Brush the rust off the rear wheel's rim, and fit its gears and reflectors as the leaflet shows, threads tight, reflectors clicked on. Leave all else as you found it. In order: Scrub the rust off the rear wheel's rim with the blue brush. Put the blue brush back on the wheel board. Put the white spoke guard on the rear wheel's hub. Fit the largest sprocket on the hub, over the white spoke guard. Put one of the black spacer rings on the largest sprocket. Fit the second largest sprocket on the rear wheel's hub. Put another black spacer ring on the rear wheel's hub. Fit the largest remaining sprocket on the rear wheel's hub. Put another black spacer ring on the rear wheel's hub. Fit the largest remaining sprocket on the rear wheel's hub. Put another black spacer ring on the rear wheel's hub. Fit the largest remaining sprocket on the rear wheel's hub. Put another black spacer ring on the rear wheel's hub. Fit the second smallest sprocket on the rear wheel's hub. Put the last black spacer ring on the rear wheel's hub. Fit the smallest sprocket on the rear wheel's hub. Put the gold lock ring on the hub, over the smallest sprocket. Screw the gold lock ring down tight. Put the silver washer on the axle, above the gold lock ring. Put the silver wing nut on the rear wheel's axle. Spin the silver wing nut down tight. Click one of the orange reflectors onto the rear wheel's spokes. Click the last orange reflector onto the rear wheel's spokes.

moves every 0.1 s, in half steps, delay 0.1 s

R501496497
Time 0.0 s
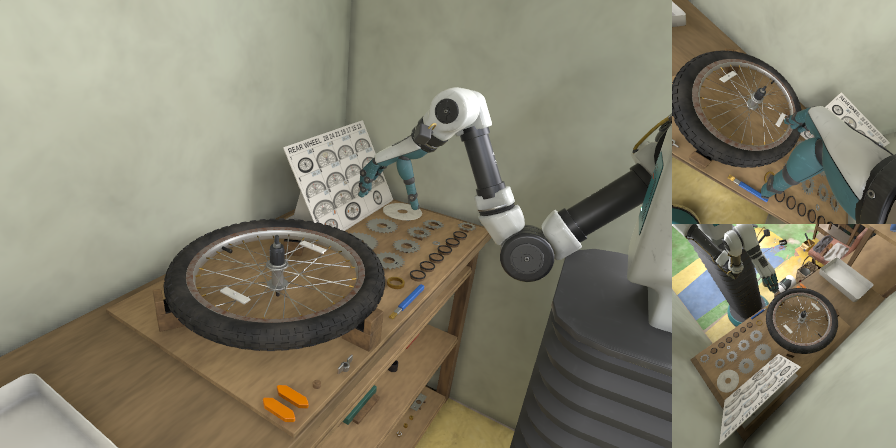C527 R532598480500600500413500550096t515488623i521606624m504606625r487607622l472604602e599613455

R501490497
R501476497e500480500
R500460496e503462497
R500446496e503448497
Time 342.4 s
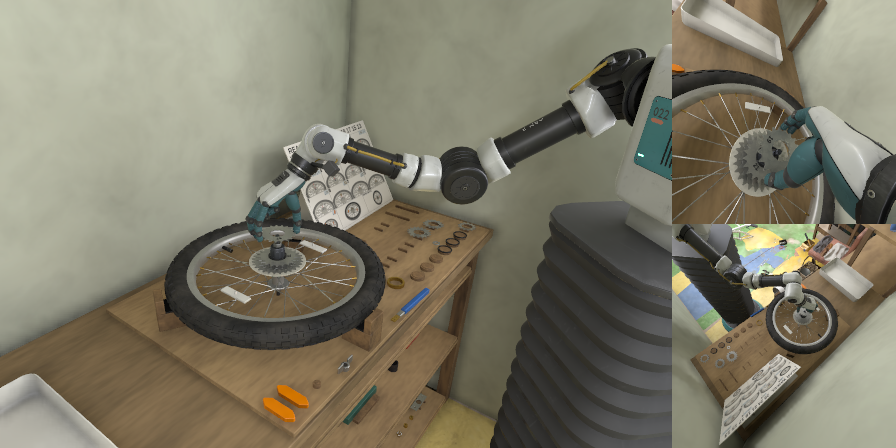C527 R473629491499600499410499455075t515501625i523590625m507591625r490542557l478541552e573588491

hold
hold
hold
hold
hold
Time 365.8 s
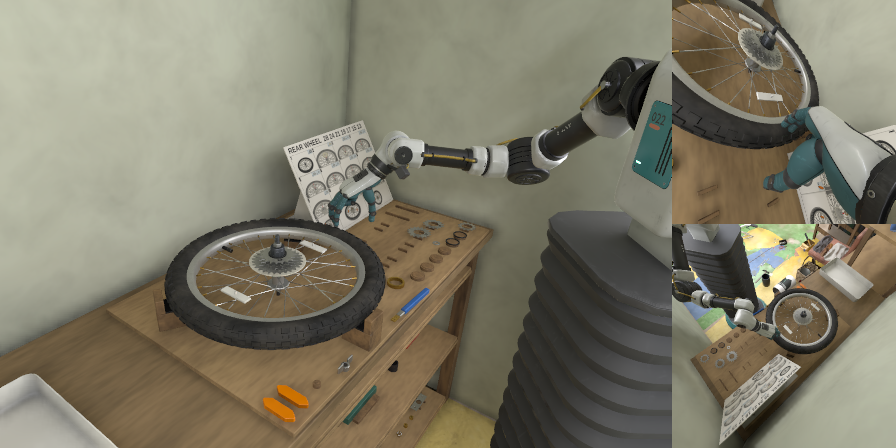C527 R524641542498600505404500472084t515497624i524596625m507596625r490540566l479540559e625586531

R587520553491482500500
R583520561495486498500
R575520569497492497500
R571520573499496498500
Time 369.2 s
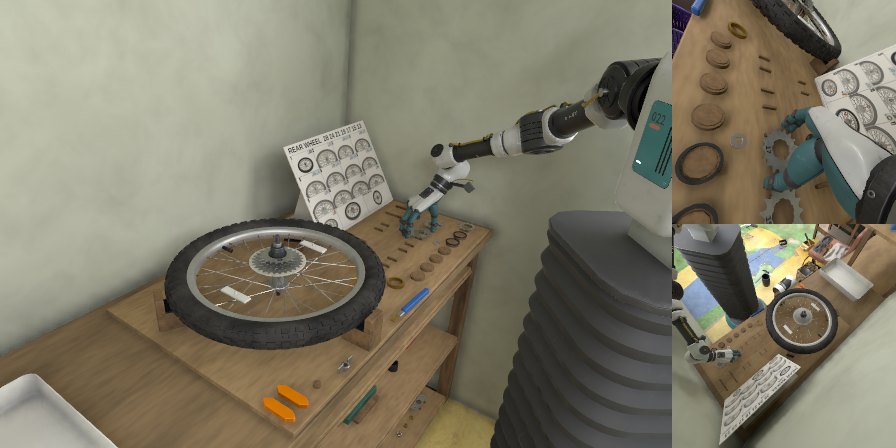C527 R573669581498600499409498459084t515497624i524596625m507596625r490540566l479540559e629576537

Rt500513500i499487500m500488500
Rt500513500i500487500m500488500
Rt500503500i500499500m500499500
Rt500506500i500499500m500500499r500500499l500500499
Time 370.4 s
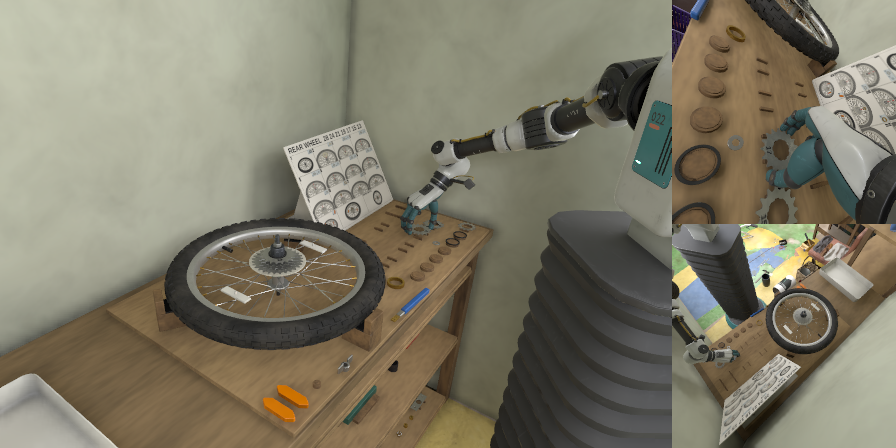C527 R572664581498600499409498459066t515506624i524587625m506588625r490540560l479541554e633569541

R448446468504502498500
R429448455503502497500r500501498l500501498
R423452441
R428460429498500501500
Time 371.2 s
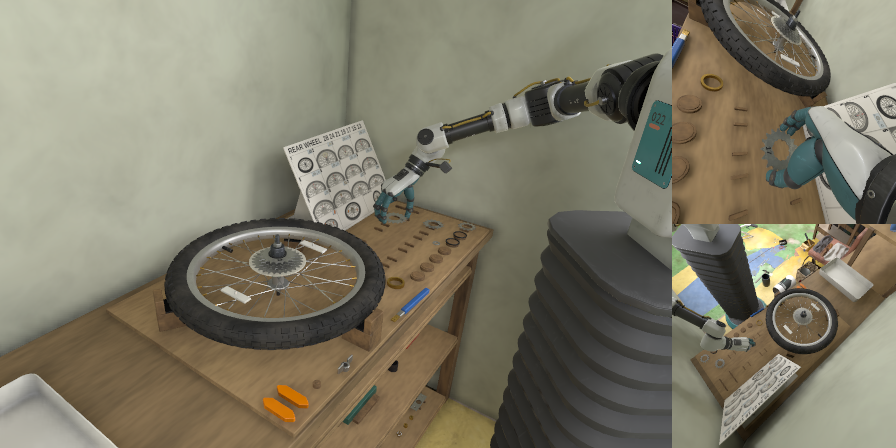C527 R547647558500600498409499458066t515506624i524587625m506588625r490542556l478542551e633561544

R436464421496496502500
R432462428
R426462433501500502500
R422462439505504502500
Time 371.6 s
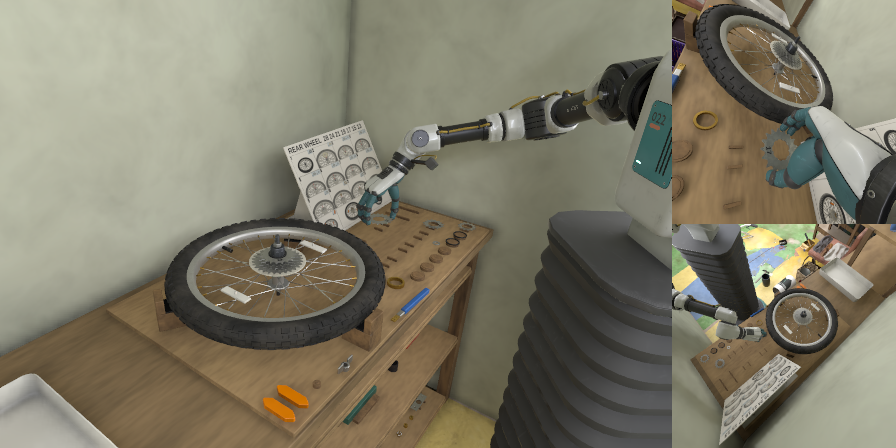C527 R533639543499600496410498456066t515506624i524587625m506588625r490542556l478542551e628575538

R417460443505508502500
R417460448504510500500
R416462446504508498500
R417464443503508497500
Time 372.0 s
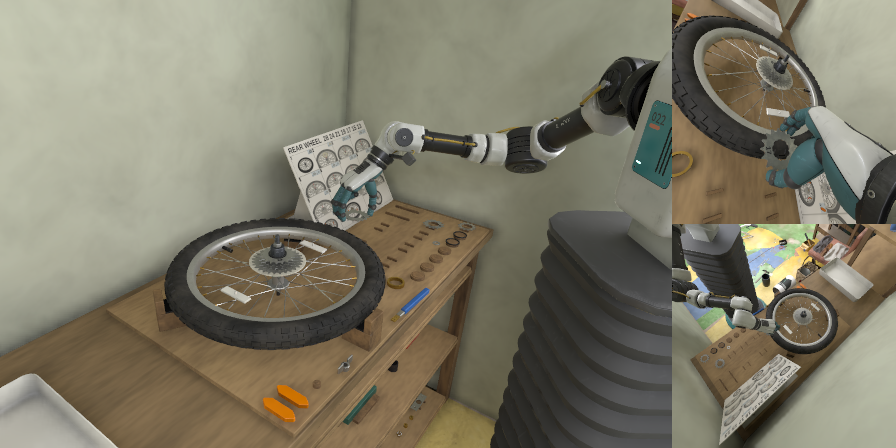C527 R515632531499600498408499462066t515506624i524587625m506588625r490542556l478542551e612590524

R420464440503508497500
R423466436
R427468430501502497500
R429470427
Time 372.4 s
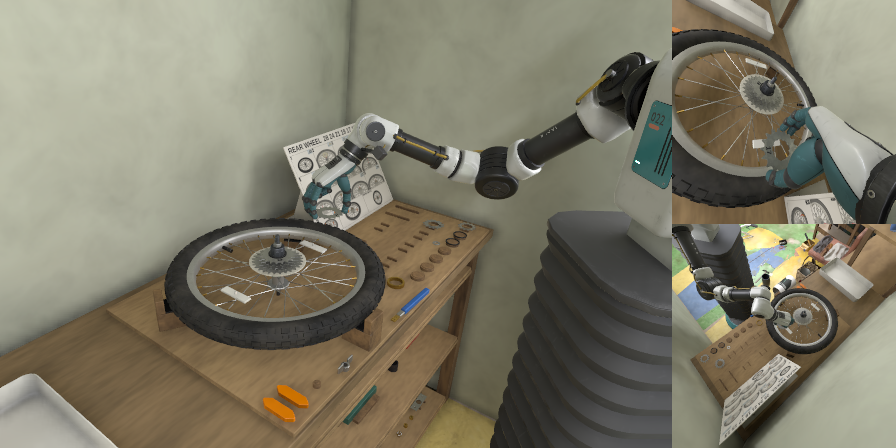C527 R498625519502600499406501465066t515506624i524587625m506588625r490542556l478542551e591594506

R433476425500496500500
R435482420501494502500
R435490420500492504500
R439498422501492506500
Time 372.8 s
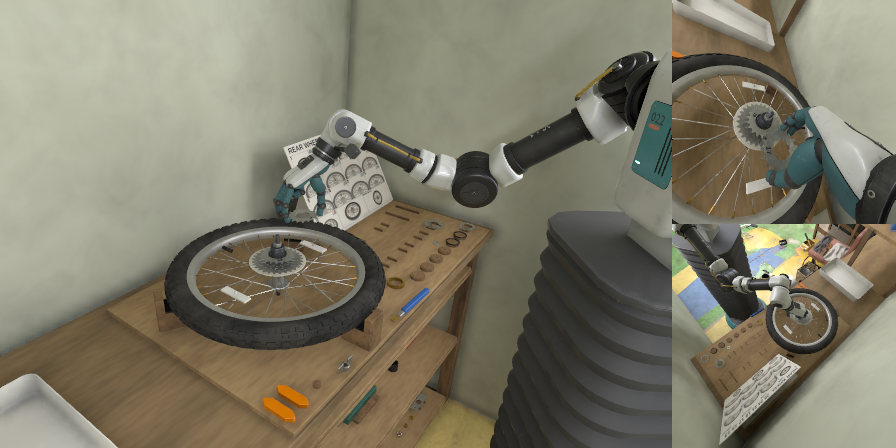C527 R483622502502600499407502463066t515506624i524587625m506588625r490542556l478542551e576590490

R454516442501494506500
R473530464501496506500
R491536484
R499534494
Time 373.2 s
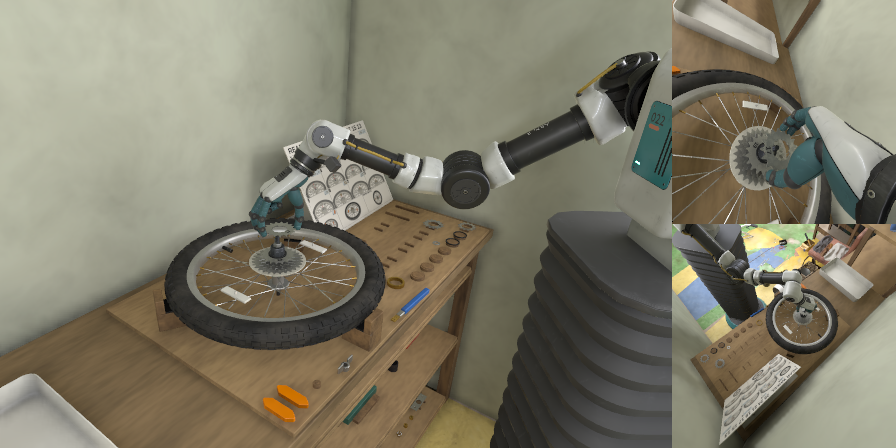C527 R474626492499600499409498459066t515506624i524587625m506588625r490542556l478542551e572588483

R504522498
hold
hold
hold
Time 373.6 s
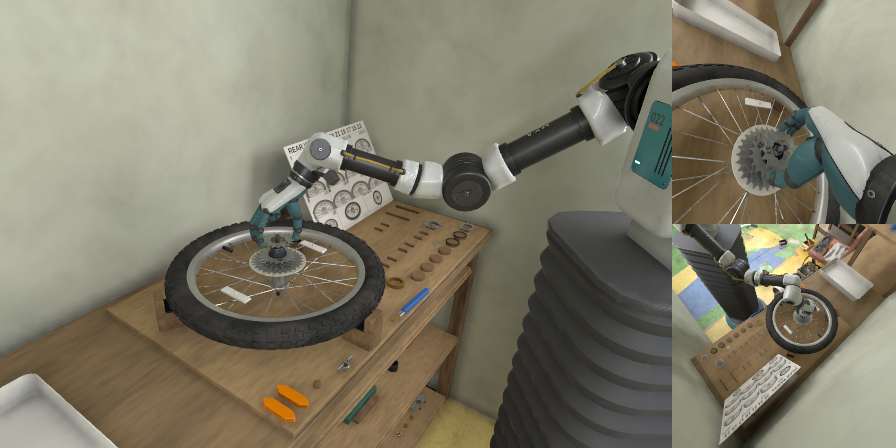C527 R474631492498600499409498459066t515506624i524587625m506588625r490542556l478542551e572588482

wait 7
R503496501
hold
hold
hold
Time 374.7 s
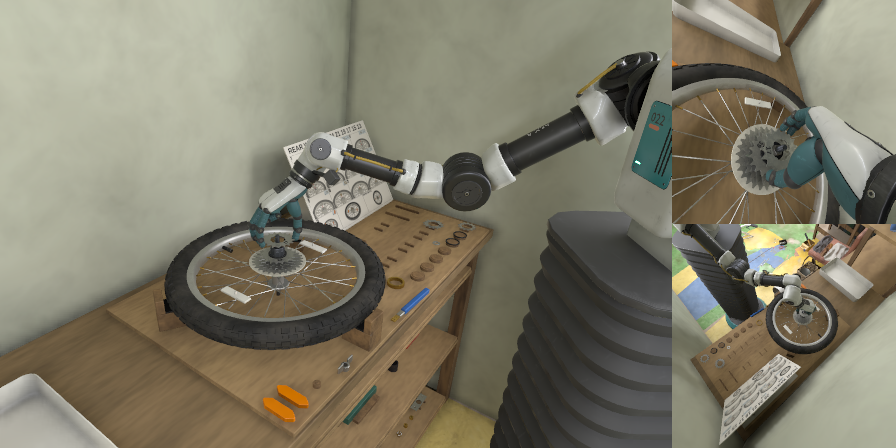C527 R474631492498600499409498459066t515506624i524587625m506588625r490542556l478542551e572588483

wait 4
Rt501510500i498495500r500501499l500500499
R503500497
R502510495502504499500
R502514495502508499500
R503512497
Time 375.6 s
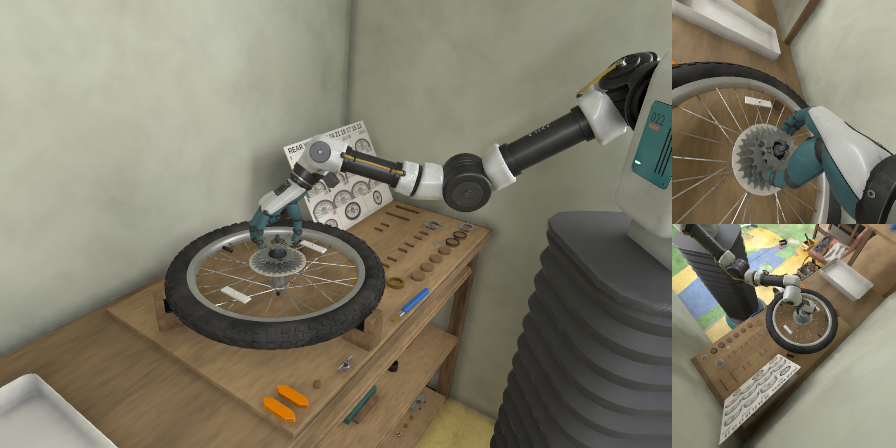C527 R474633492499600500408499462066t516506624i523587625m506588625r490543556l478542551e572589481

R503506497
R503506497
hold
R504500498
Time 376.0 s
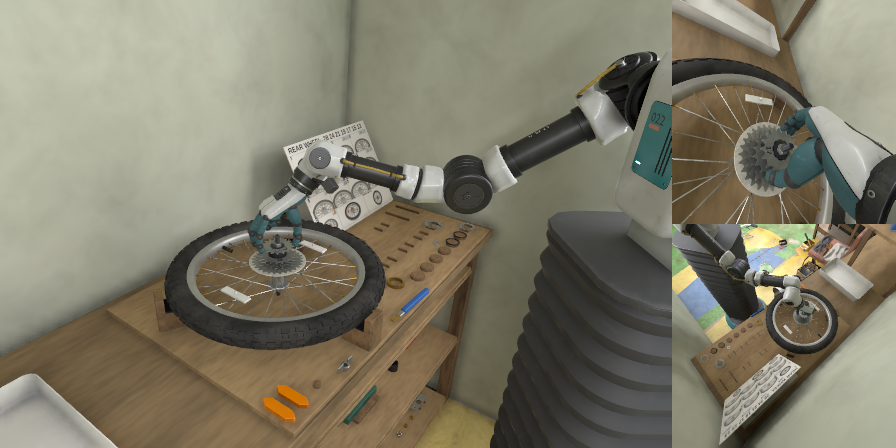C527 R474635492499600500407499462066t516506624i523587625m506588625r490543556l478542551e572589481

hold
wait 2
Rt500506500i500497500m500498500
Rt500501500i500499500m500499500
Rt500498500i500502500m500502500
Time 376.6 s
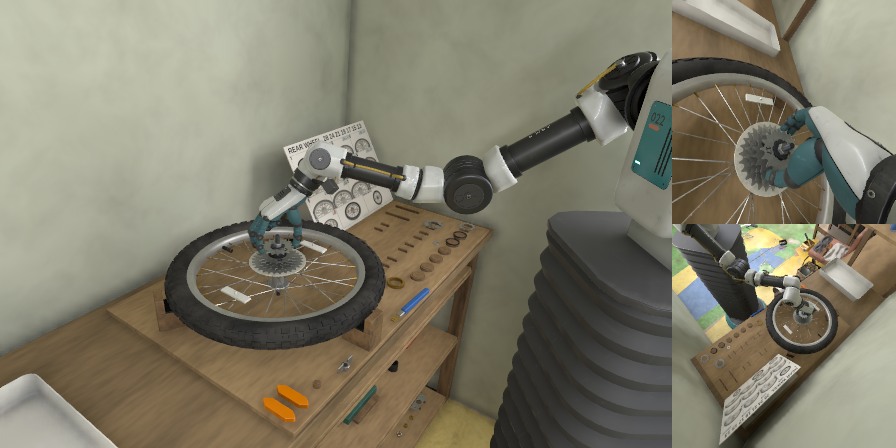C527 R474635492498600500407499462067t516506624i523587625m506588625r490543556l478542551e573589481

Rt500496500i500504500m500504500
Rt500491500i500509500m500509500r500499502l500499501
Rr500499504l500499503
Rt500495500m500504500l501498506
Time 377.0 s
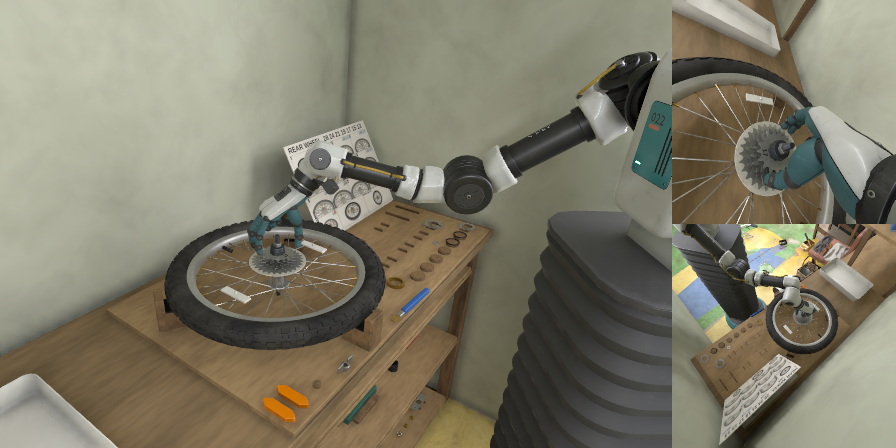C527 R474635492499600500407499462083t516498624i523596625m506596625r490542557l478541552e573590481

Ri501501500r500499506
R501490497t500501500l501500502
R501476497r500500503l500500502
R501460497r500500502
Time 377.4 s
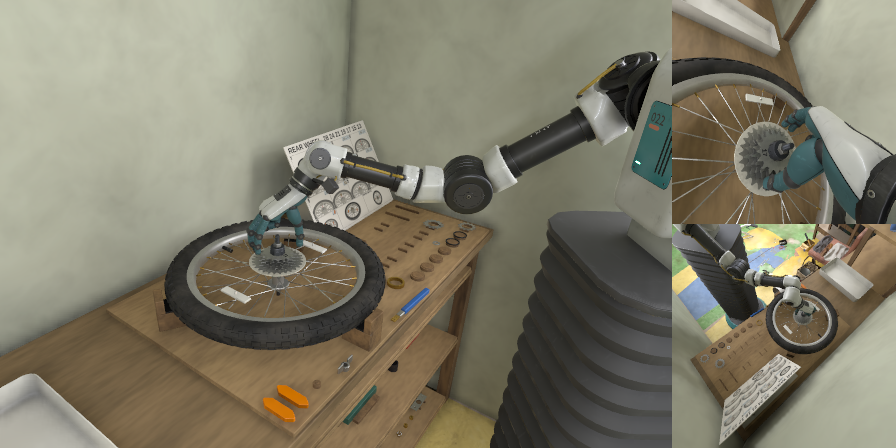C527 R474633491499600500407499462085t516497624i524597625m506597625r490541563l478540556e572589481

R502448499r500500502
R504448498l500500502
R504458498r500500502
R504470498r500499501l501500501
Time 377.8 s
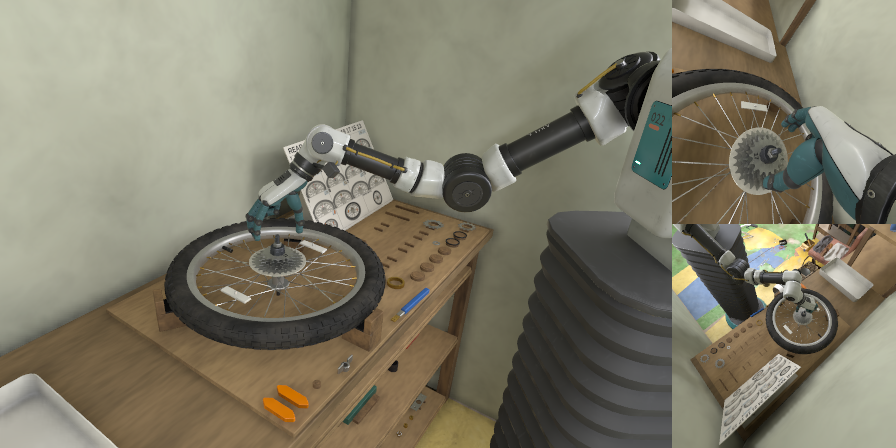C527 R474624491498600500407498462084t516497624i524597625m506597625r490541565l478539559e572588482

Rl501500501
hold
hold
hold
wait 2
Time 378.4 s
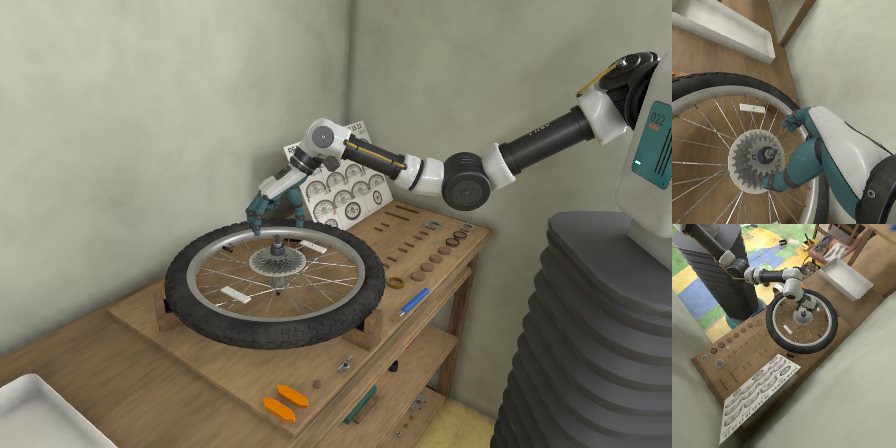C527 R474623492499600500407499462084t516497624i524597625m506597625r490540566l479539560e572588482

hold
B500500496
B500500485
B500500469
B500500453
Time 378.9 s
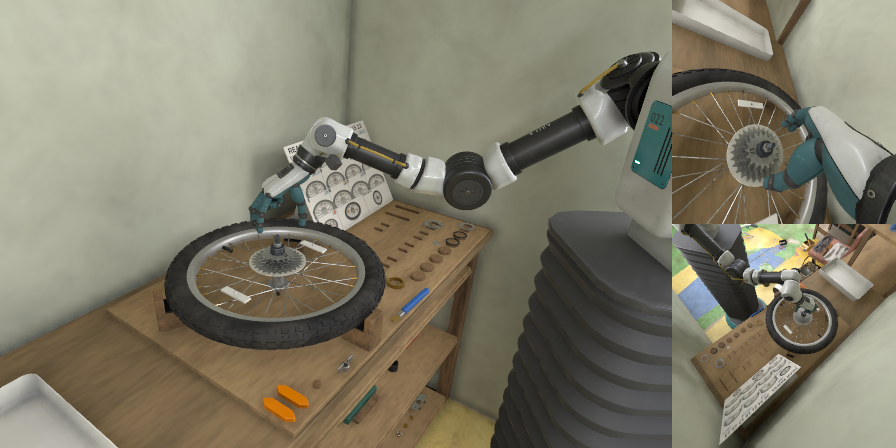C527 R477623499499600500406499467084t516497624i524597625m506597625r490540566l479539560e575588485

B500500442
B500500434
B500500432
B500500437
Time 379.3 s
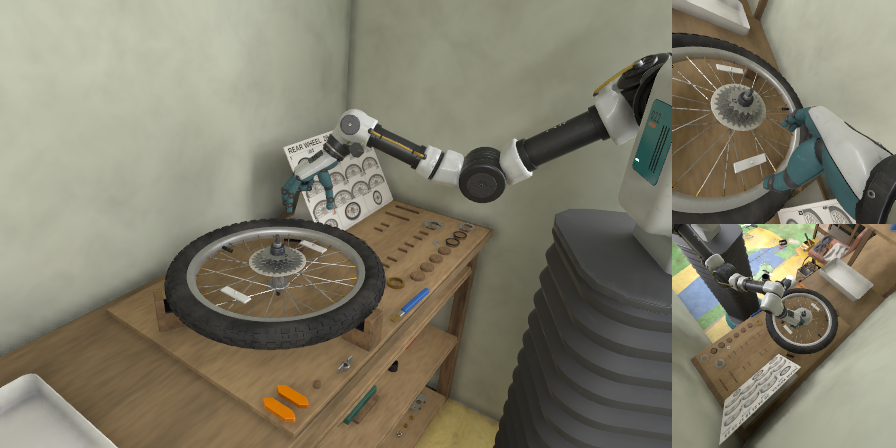C527 R495623527498600500401499484084t516497624i524597625m506597625r490540566l479539560e588588496

B500500444
B500500457
B500500473
R500496497
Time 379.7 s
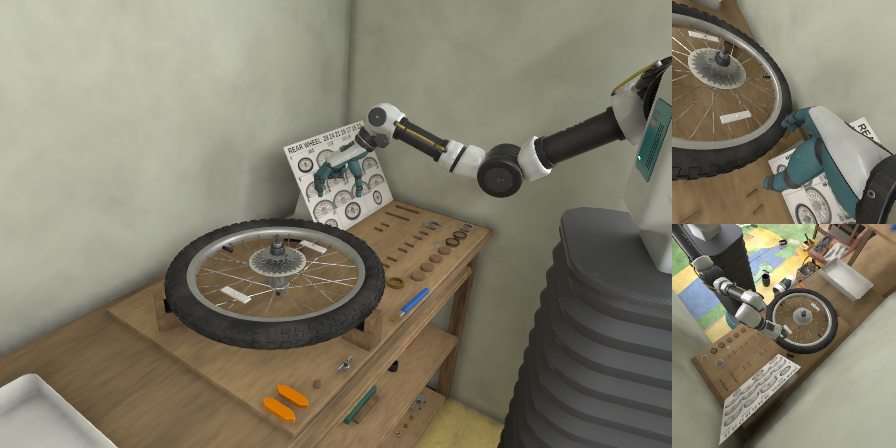C527 R511623545498600500400498498084t516497624i524597625m506597625r490540566l479539560e598588502

hold
R500496497
hold
hold
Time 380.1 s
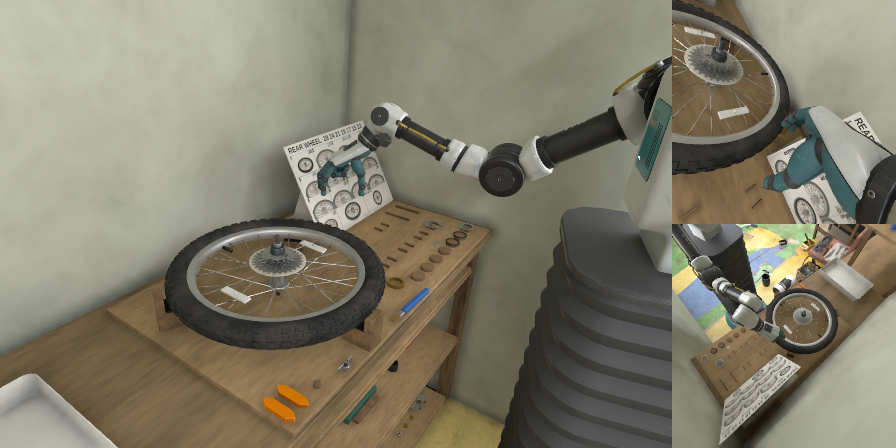C527 R510623546499600500400499498084t516497624i524597625m506597625r490540566l479539560e598588502

hold
R520502503t499503500i500497500m500498500
R540510511500502500500t499513500i500487500m500488500
R562520519i500487500
R577528525500502500500t500512500i500488500m500488500
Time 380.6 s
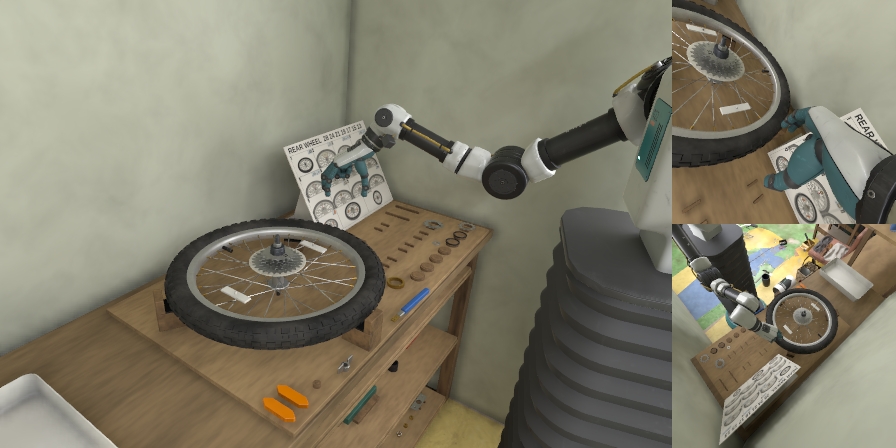C527 R516625547499600500400499499070t515505624i524589625m506590625r490540566l479539560e605592504

R589532529500504500500t500503500i500498500m500498500
R592532529t501513499i499494500m500494499r500501498l500500498
R592532529500504500500t500503500i500498500m500498500r500501500l500499500
R591532531t501513499i499491500m500492499r500500498l500500498
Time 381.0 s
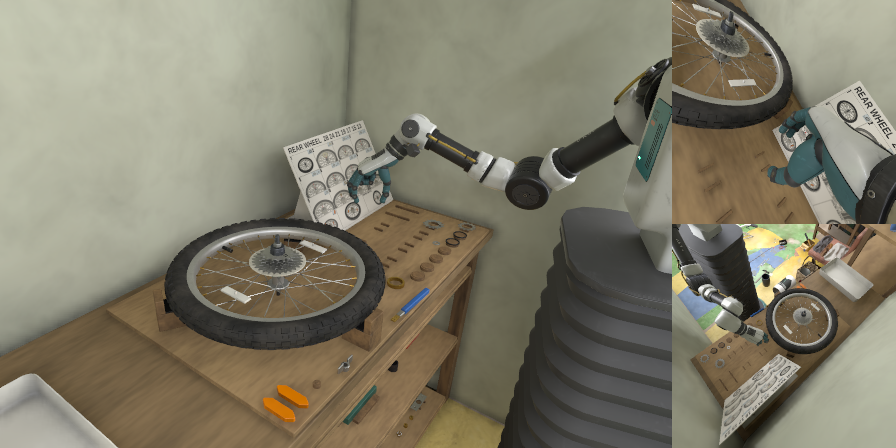C527 R534632554498600501400498501050t515516624i523580625m506582625r490540565l479539559e625599511

R591534531499502499500t500496500i500501500m500499500r500500501l500500501
R592534532499504499500
R592532529
R592532529500504500500i500501500
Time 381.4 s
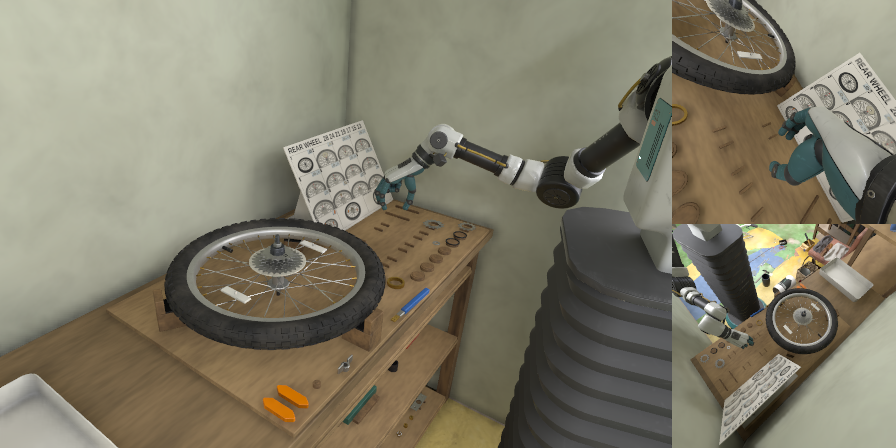C527 R553640561499600500400499503049t515515624i523580625m506579625r490541565l478539559e647598518

R594534531
R591532531500502500500
R591532531500504500500
R592534532
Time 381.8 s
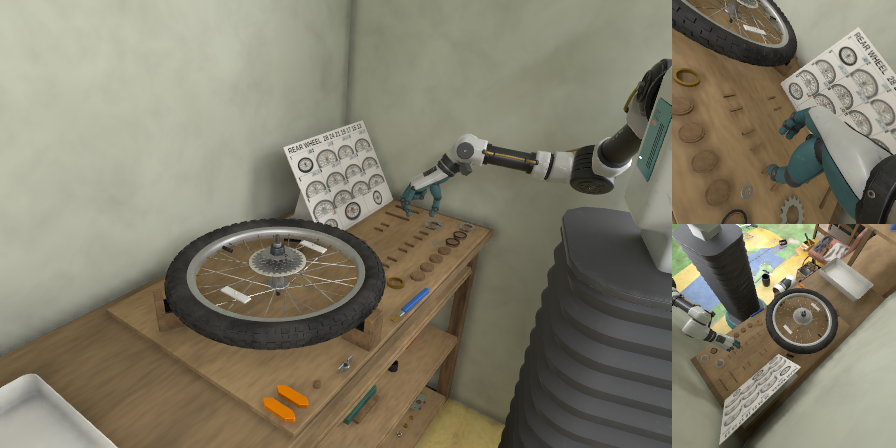C527 R573647568499600501400499505051t515514624i523580625m506580625r490541566l478539559e666589525

R591534531500504500500
R591532531
R586532529500504500500
R578528526
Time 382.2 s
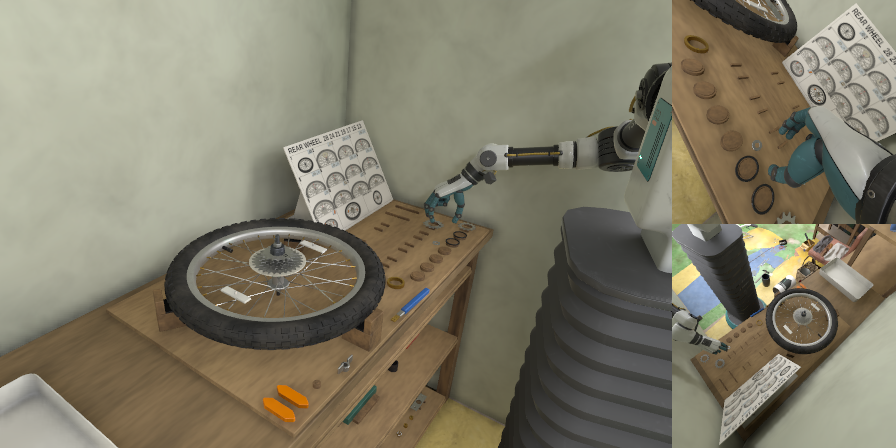C527 R593655575499600501400499508051t515514624i523580625m506580625r490541566l478539559e678577530

R561522521
R543512514499502499500
R520504506
hold
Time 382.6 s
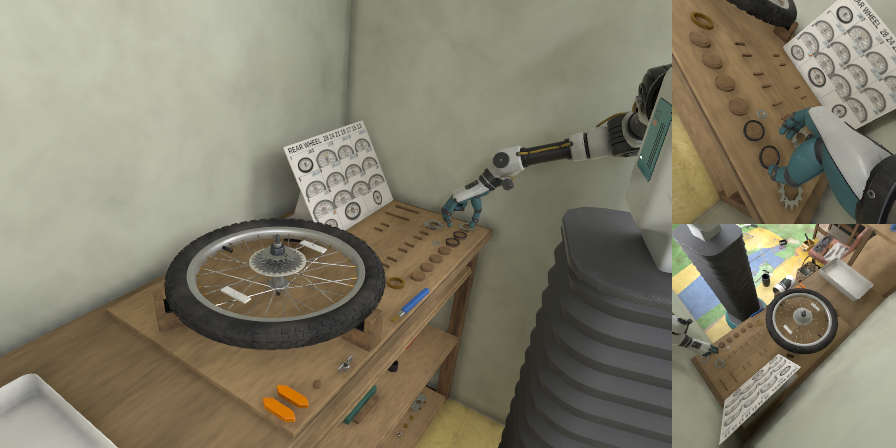C527 R604660579499600500400499510051t515514624i523580625m506580625r490541566l478539559e681572531

hold
hold
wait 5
R499498496
hold
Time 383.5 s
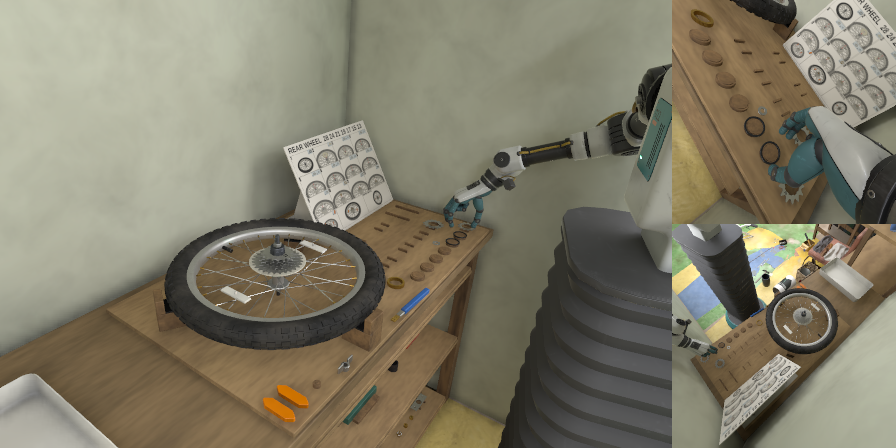C527 R604660579499600500400499510051t515514624i523580625m506580625r490541566l478539559e681572531

R497498497
R497496497
hold
R500498497
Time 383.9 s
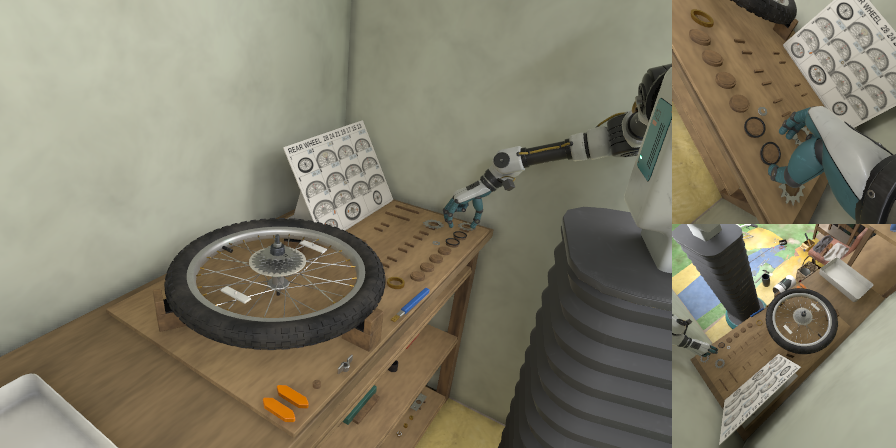C527 R604660579499600500400499510051t515514624i523580625m506580625r490541566l478539559e680573531

R500510497
R499520496
R499524496
R499522499
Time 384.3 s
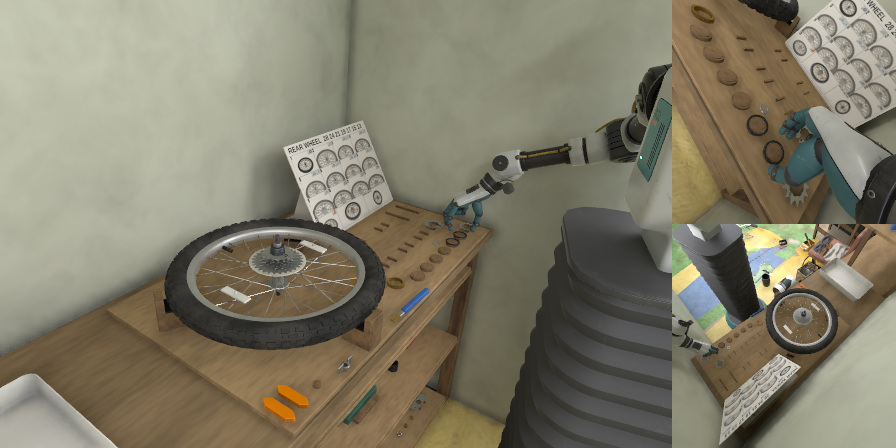C527 R604664579499600500400499510051t515514624i523580625m506580625r490541566l478539559e679578529

R499520499
R499516496
hold
R500500497
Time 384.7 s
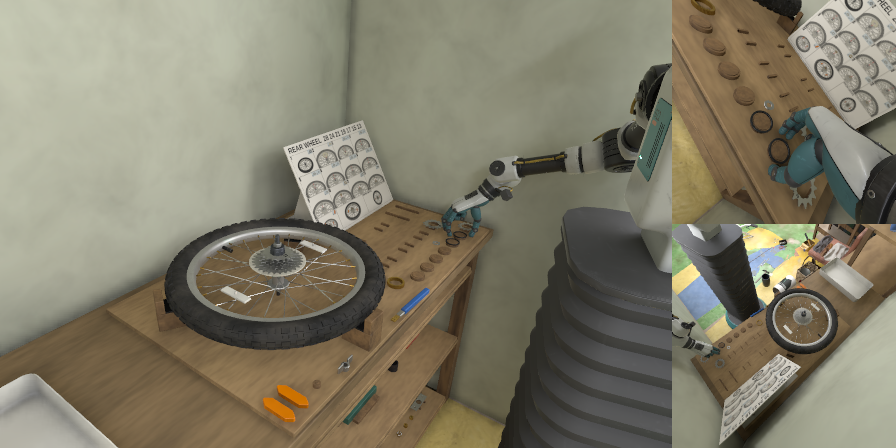C527 R604668579499600500400499510051t515514624i523580625m506580625r490541566l478539559e677582527

hold
Rt500512500i500488500m500489500
hold
Rt500504500i500496500m500496500
Rt500505499i500500499m500500499
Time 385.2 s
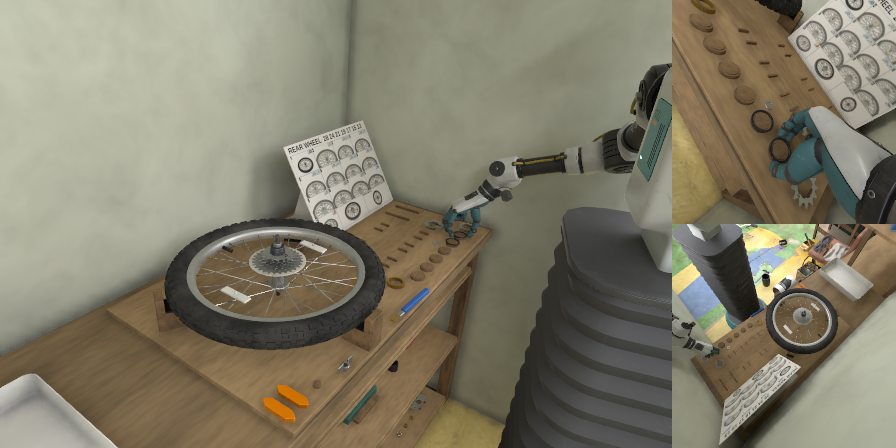C527 R604668579499600500400499510037t515520624i524572626m506572625r490541566l478539559e677582527

Rt501513498i499497499m500497499r500500497l501500497
Rt501519496i499492498m500493498
R499486499t501516497m500492498r500500497
R497470497t501517496i499489498m500489497r500500497l501501498
